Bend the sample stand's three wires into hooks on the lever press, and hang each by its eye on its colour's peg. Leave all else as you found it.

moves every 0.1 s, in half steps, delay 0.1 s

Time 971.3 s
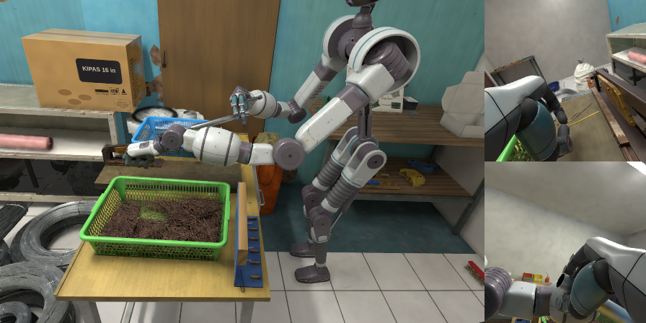C532 R516632548515548414467420450024t521535653i530580654m506581654e596669672 L406685519472594517595524522000t524455633i527432636m509445584e560645504

L471530543493518481500
L475528551495516482500
L483520554496510488500t501497499i501503498
L491516552m500500499
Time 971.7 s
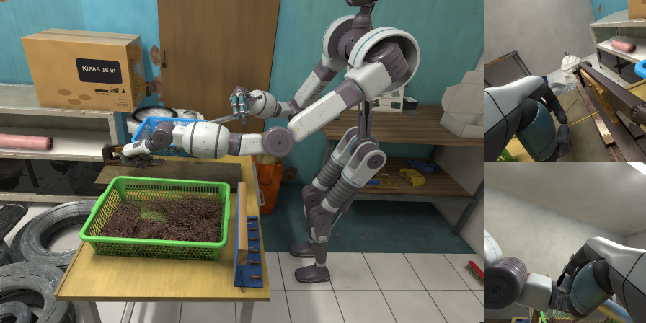C532 R516632548515548414467420450024t521535654i530580654m506581654e596669673 L401690527486598516599513510000t524455633i527432636m509445584e549635510

Rt500505499 L497510544
L499508530t500498499
L499506519m500500501
L499504509
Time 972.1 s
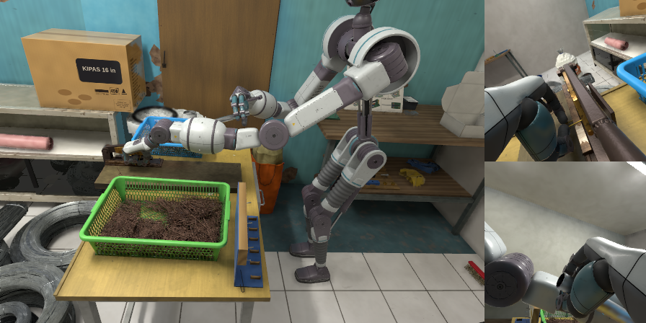C532 R516632548515548414467420450024t521536653i530580654m506581654e596669673 L400693536488598515599510508000t525456633i528432636m509445584e546633516

hold
L501500503
hold
Lt501497499
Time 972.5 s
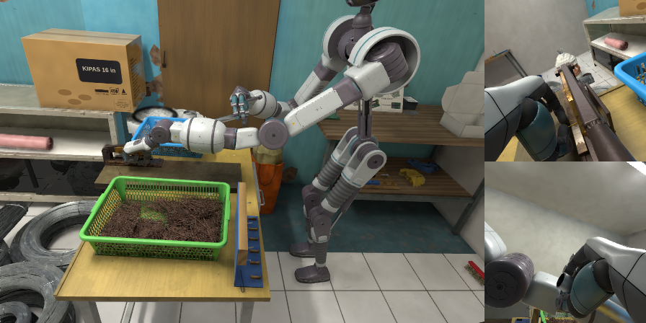C532 R516632548515548414467420450024t521536653i530580654m506581654e596669673 L400694537488598515599511509000t524456633i528432636m509445585e546633517

R500502500502500501500 Lt500499499i500501499
R503508499 Lt500501500i500501500
R506520499502500504500t500504498e513506495 Li500499500
R510534500502498508500 Lt500501500
